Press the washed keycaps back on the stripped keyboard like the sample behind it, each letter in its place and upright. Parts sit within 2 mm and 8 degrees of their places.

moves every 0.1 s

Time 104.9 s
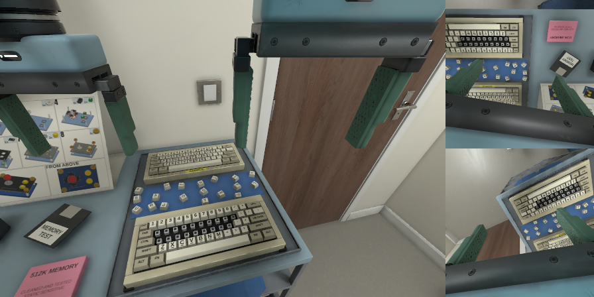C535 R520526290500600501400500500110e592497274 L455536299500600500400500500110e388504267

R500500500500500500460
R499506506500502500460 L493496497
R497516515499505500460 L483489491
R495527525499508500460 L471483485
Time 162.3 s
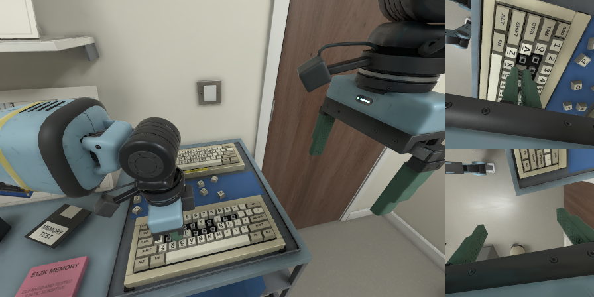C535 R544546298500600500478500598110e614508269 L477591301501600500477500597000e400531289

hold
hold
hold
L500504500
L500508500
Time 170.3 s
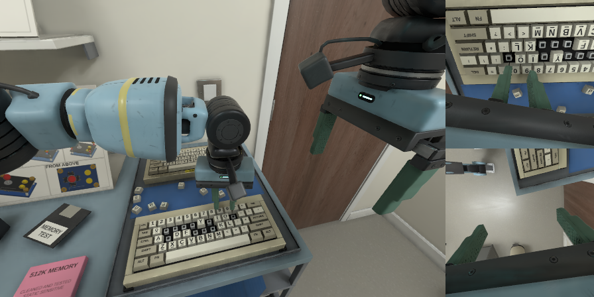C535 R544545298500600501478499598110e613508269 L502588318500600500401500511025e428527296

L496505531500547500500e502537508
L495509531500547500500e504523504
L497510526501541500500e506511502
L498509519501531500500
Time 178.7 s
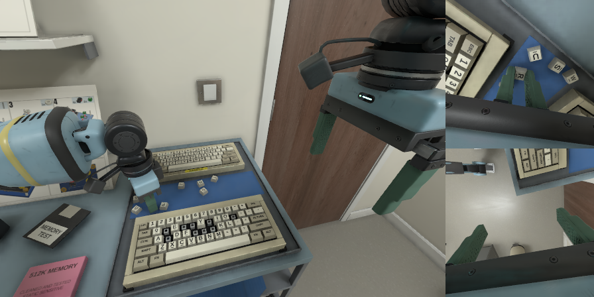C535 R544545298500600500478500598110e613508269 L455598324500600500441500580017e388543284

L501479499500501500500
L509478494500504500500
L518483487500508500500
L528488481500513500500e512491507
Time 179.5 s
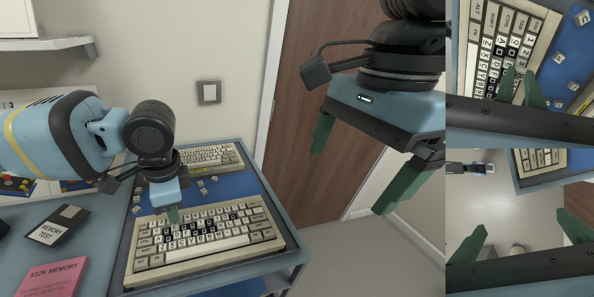C535 R544546298500600500478500598110e613508269 L476588309500600500471500596017e399537290

L518505487499509500500
L510504493500505500500
L504503497
L501501499
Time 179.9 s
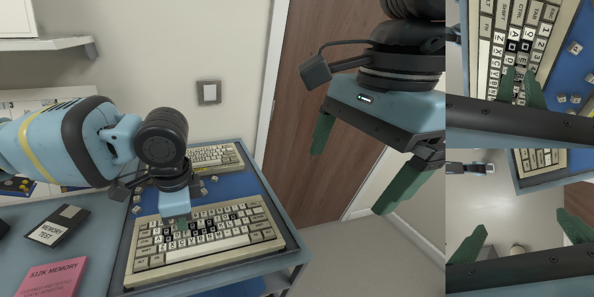C535 R544546298500600500478500598110e613508269 L479589307500600500477500597017e403538292

hold
hold
L500503500
L500506500
L500506500
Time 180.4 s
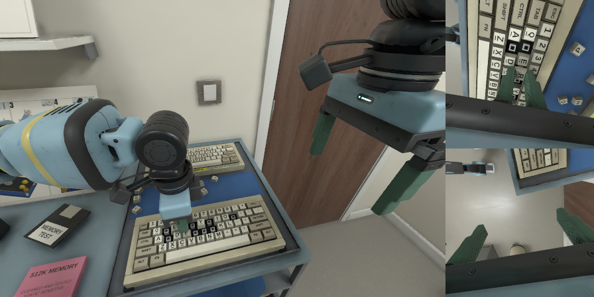C535 R544546298500600500478500598110e613508269 L480591306500600500477500597017e403538292

L500503500500500500510
L500501500500500500504
hold
L500498500
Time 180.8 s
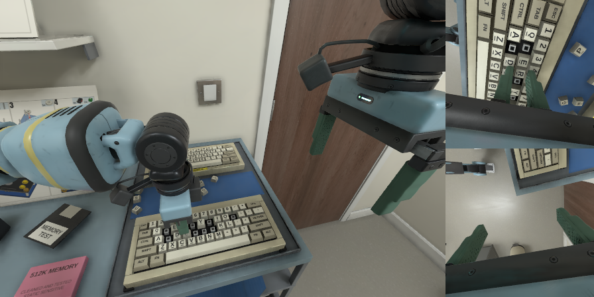C535 R544546298500600500478500598110e613508269 L480591306500600500477500597021e403539292

L500496500500500500479
hold
hold
hold
hold
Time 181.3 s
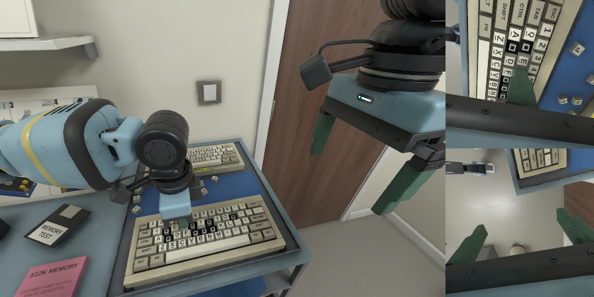C535 R544546298500600500478500598110e613508269 L480590306500600500477500597000e403538292

L500504500
L500508500
L499511500
L499514500
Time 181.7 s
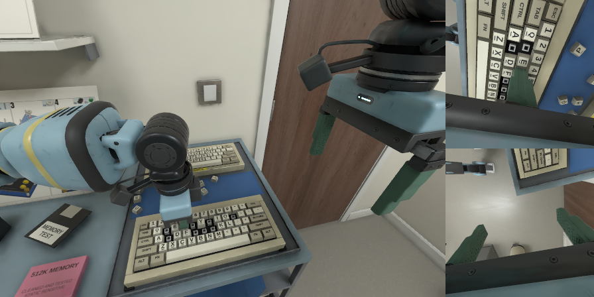C535 R544546298500600501478499598110e613509269 L480592307501600501477499597000e403539292

L499515500
hold
hold
L499504500
L499495502499501500525
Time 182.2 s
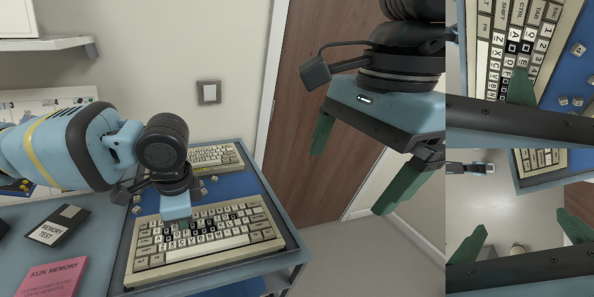C535 R544546298500600500478500598110e613508269 L479591307500600500477500597000e403539292

L496491513499502500500e500493499
L493492526500503500500
L490500539500505500500
L488506550500507500500
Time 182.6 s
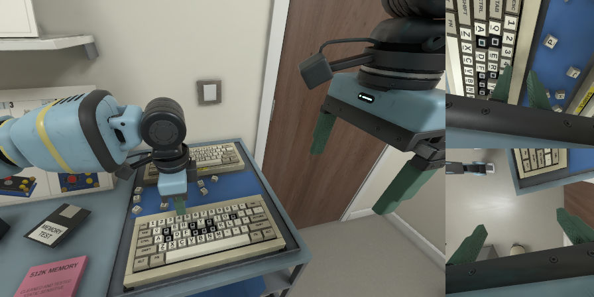C535 R544545298500600500478500598110e613508269 L476589320501600499483501599025e403538292

L487509555500507500500
L487509553501507500500e511505505
L489507541501505500500e510502504
L493503527501504500500
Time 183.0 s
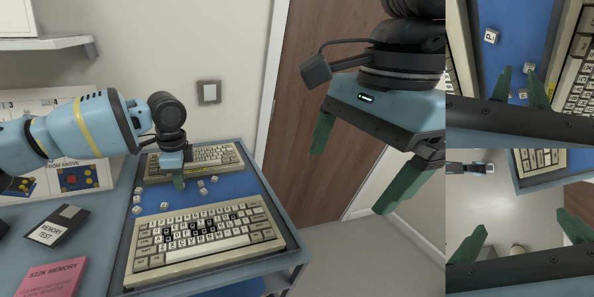C535 R544546298500600500478500598110e613508269 L471593340501600499492501600025e408541294

L497502514
L499500506
L500500502
hold
hold
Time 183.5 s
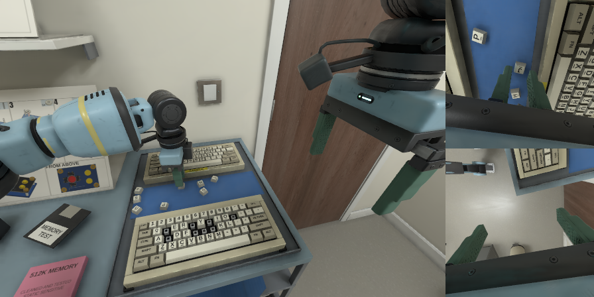C535 R544546298500600500478500598110e613508269 L471593342501600500493500600025e409542295

L500506500
L500511500
L500512500
L500510500
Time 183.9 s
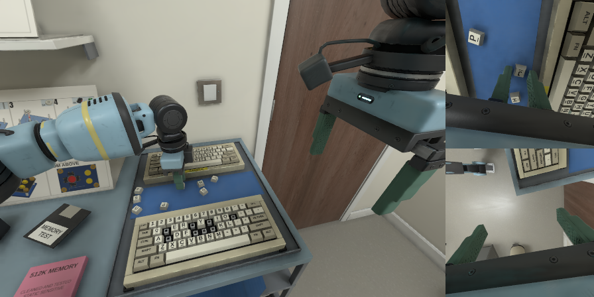C535 R544546298500600500478500598110e614508269 L471596342501600500493500600025e409543295

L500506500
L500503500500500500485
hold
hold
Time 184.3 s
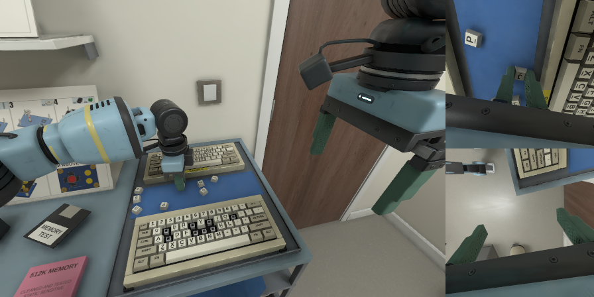C535 R544546298500600500478500598110e613508269 L471598342501600500493500600017e409544295

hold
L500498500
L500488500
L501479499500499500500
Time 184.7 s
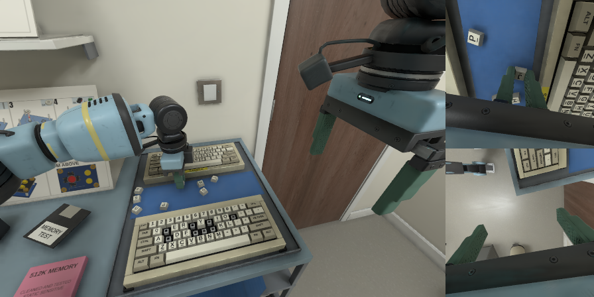C535 R544546298500600500478500598110e614508269 L471596342501600500493500600017e409543295

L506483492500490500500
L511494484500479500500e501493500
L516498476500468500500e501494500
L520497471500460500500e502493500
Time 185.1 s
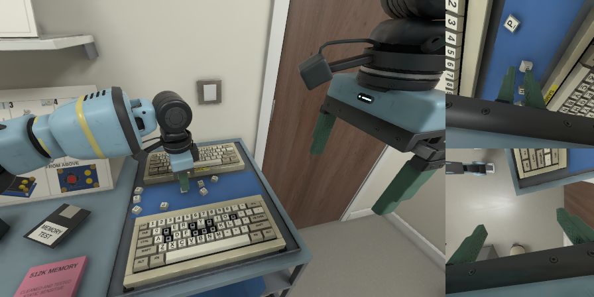C535 R544546298500600500478500598110e614508269 L476591334500600501458500591010e409540294

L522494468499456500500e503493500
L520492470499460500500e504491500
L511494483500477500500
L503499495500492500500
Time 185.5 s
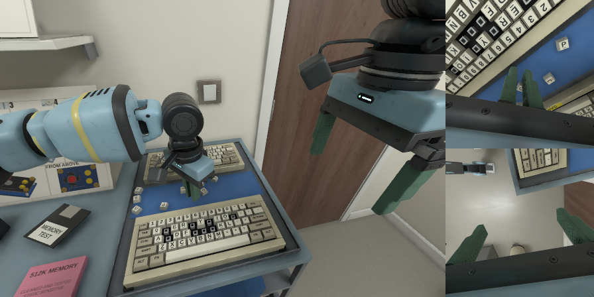C535 R544546298500600500478500598110e613508269 L483589325500600501422500563010e411537295

hold
hold
hold
L491504513500518500515
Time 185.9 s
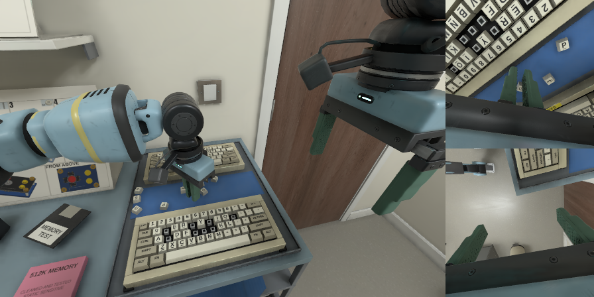C535 R544546298500600500478500598110e613508269 L482589325500600500424500565010e411537295

L481508526500536500500
L478509530499540500500
L480507528500537500500e498505500
L487505519500526500500
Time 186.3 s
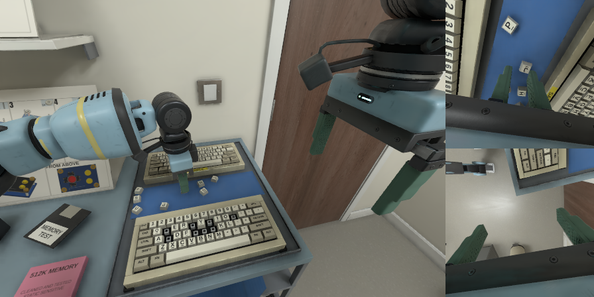C535 R544546298500600500478500598110e614508269 L474593337501600500470500595025e409541294

L495502508500511500500
L499501502501503500500
hold
hold
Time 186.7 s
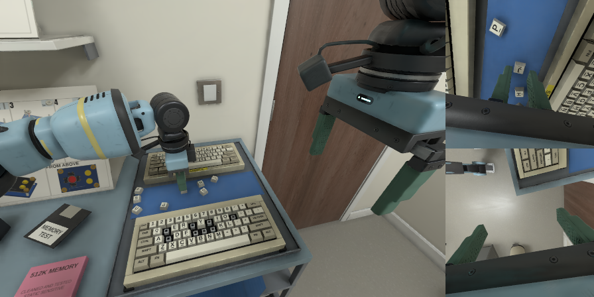C535 R544546298500600500478500598110e614508269 L473593339501600500475500597025e409541294

L501505499
L501511499
L500513500
L500510500
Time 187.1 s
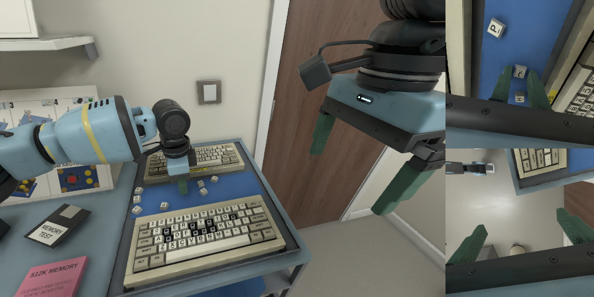C535 R544546298500600500478500598110e614508269 L473597338501600500475500597025e409543294

L500506500
L500502500499500500485
hold
hold
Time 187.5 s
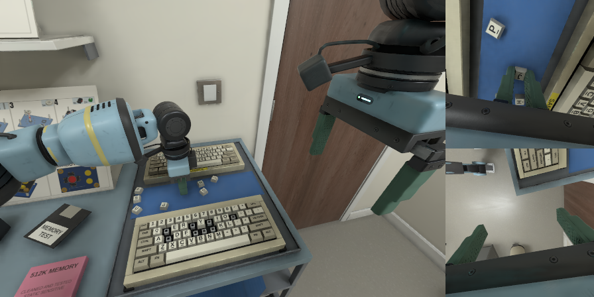C535 R544546298500600500478500598110e614508269 L473598338501600499475501597017e409544295

hold
L500498500
L500489500
L501480499501498500500
L506483491501488501500
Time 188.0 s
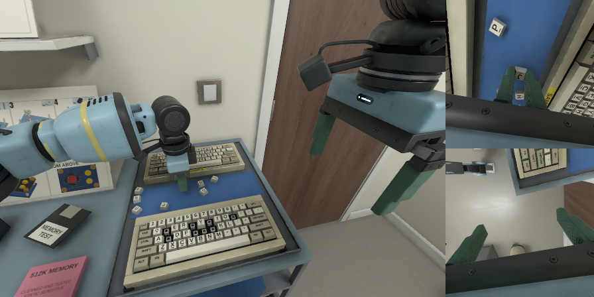C535 R544546298500600500478500598110e614508269 L473594338501600500474500597017e409542294

L512492482500477501500e502492500
L518494475500467500500e503490500
L521491471500460499500e504489500
L521490469500457500500
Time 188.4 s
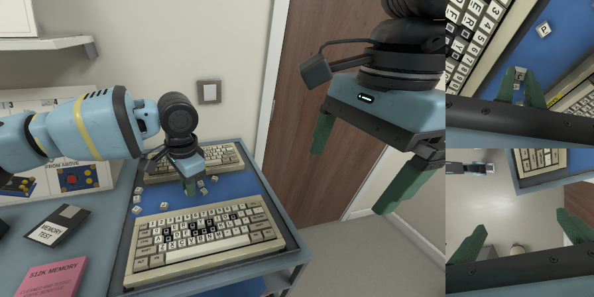C535 R544546298500600500478500598110e613508269 L480590328500600501433499575017e410537294

L522493467499456500500
L523495467499456500500e509484500
L522498468500456499500e512481500
L521499469500457500500
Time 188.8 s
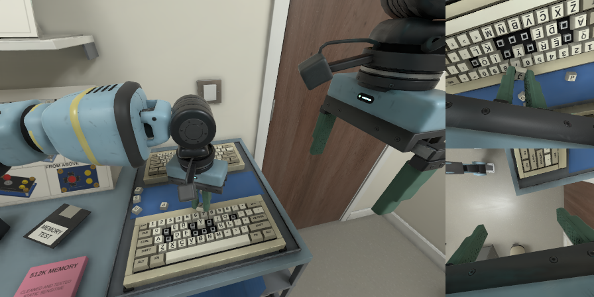C535 R544546298500600500478500598110e613508269 L490587314500600500402500518017e414531295

L517503474500464500500
L513505482500475499500
L507505491499486499500
L502502496499494500500
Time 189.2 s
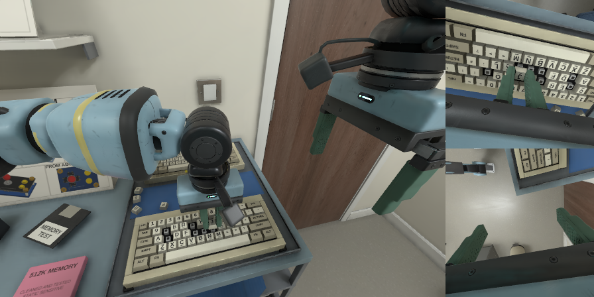C535 R544545298500600500478500598110e613508269 L495589305500600500402500480017e418530295

hold
L500500500
hold
hold
L500504500
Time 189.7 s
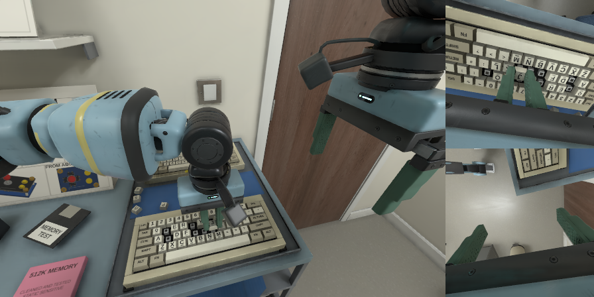C535 R544545298500600500478500598110e613508269 L496589305500600500403500477017e419530295

L500506500
L500506500
L500503500501500500510
L500501500501500500504
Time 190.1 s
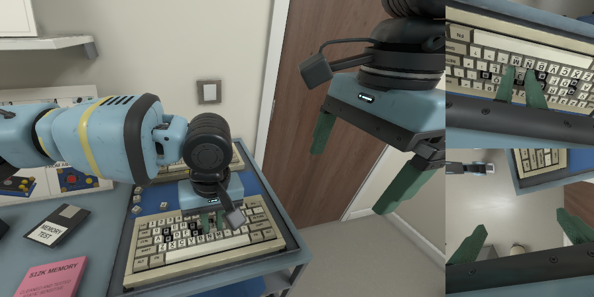C535 R544545298500600500478500598110e613508269 L496591305500600500403500477025e419531296

hold
L501498501
L500497501500500500479
L500497500
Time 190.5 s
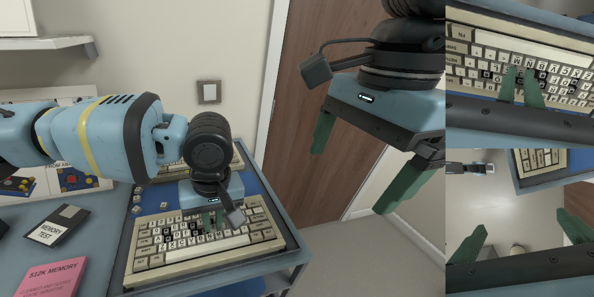C535 R544545298500600500478500598110e613508269 L496590305500600500403500477007e419531295

hold
hold
L500501500
L500504500
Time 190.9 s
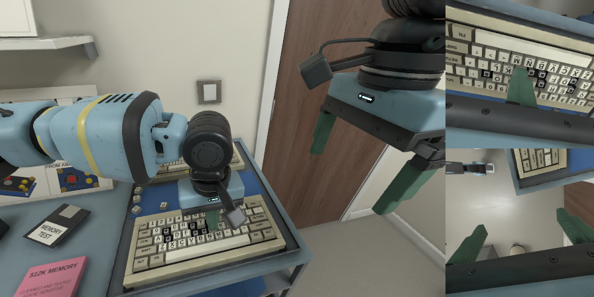C535 R544545298500600500478500598110e613508269 L496590305500600500403500477000e419530295

L500508500
L500511500
L500514500
L500514500499500500500
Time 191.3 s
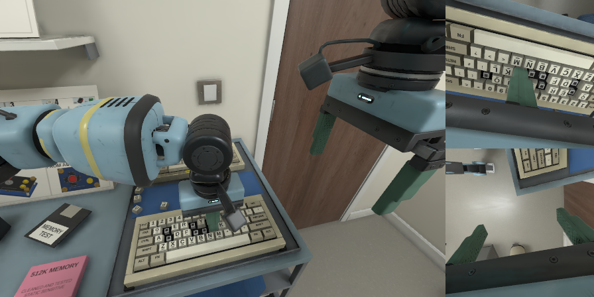C535 R544546298500600500478500598110e614508269 L496591306500600501403501477000e419531296

L500514500
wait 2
L500504500
L498495501499500500525e498494499
L488491507499503500500
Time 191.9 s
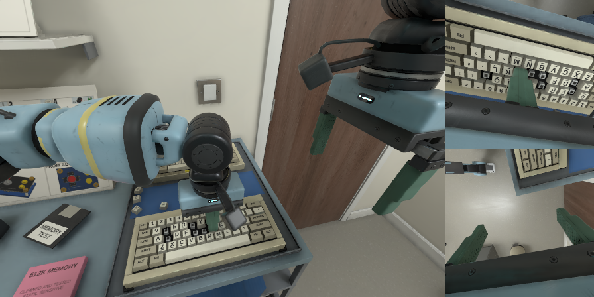C535 R544546298500600500478500598110e613508269 L495591305500600500403500477000e418531295

L476491513500506500500
L462496520500509500500
L453499527500512500500
L450503530500513500500e463507486
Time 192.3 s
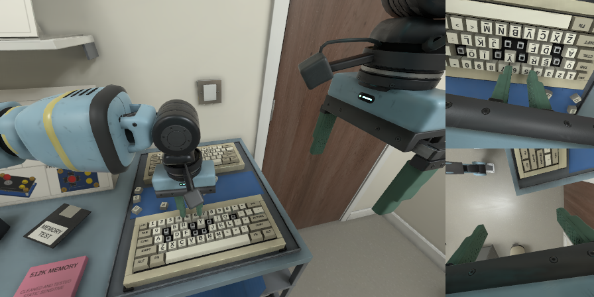C535 R544545298500600500478500598110e614508269 L481588314500600500400500490025e406532292

L452507528500512500500e468506486
L462510521500509500500
L475511514500506501500
L487507508500504501500
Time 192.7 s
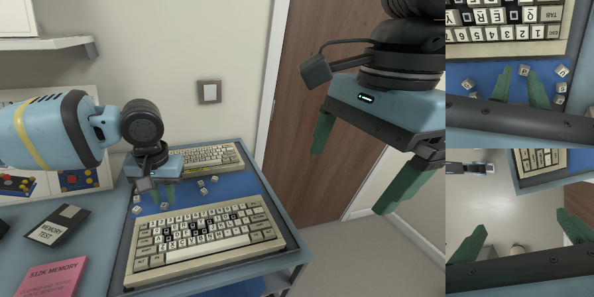C535 R544545298500600500478500598110e614508269 L464592324500600500400500504025e395535287

L495503503
hold
hold
hold
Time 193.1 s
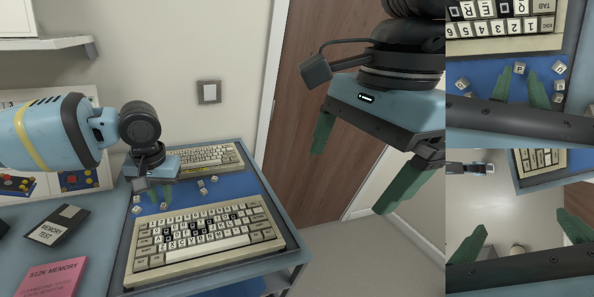C535 R544545298500600500478500598110e614508269 L463593324500600500400500506025e395536287

L500506500
L500512500
L500513500
L500510500
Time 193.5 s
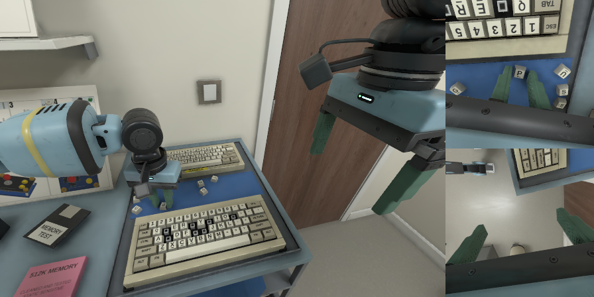C535 R544545298500600500478500598110e613508269 L462597325500600500400500506025e395538287

hold
L500502500501500500485
hold
hold
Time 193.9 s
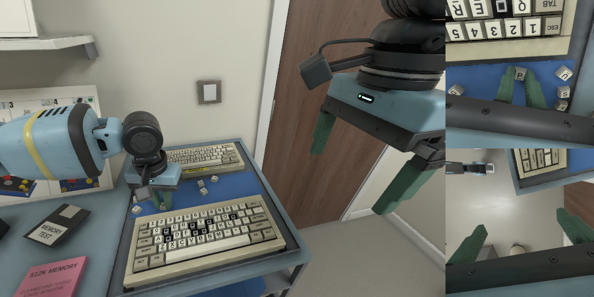C535 R544546298500600500478500598110e613508269 L463598324500600501400500506017e394539287

hold
L500499500
L500489500
L502479500500502499500
L507484498500513499500
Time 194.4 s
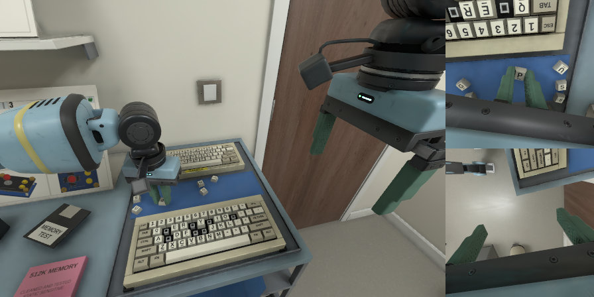C535 R544545298500600500478500598110e613508269 L463592324501600501400501509017e394537287

L514493496499525500500e510495505
L522493495500539501500e516494508
L527488494500549500500e521495510
L529489492500553500500e521499510
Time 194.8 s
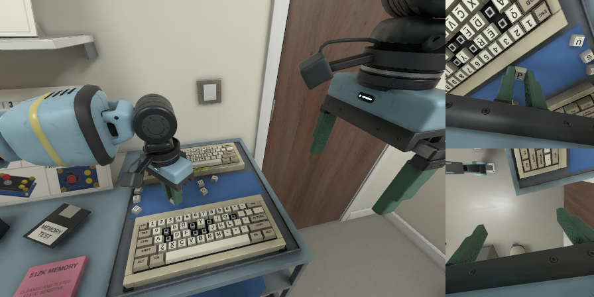C535 R544546298500600500478500598110e613509269 L473589322500600500425500566017e400535290

L529493492500553500500e522500510
L529498493500553500500e523502510
L529499493500554500500e523502509
L530499493500554500500e525503509
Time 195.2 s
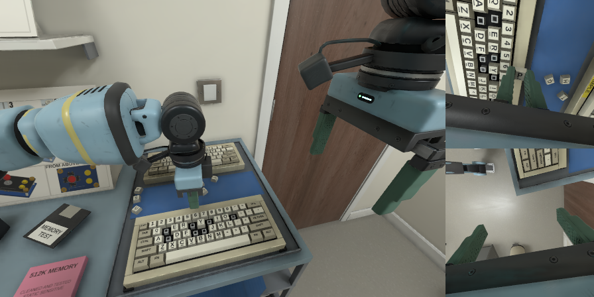C535 R544545298500600500478500598110e613508269 L484587319500600500486500599017e410535294

L529501493500553500500e525503508
L529501492500554500500
L529500492500554499500
L529500493500554499500
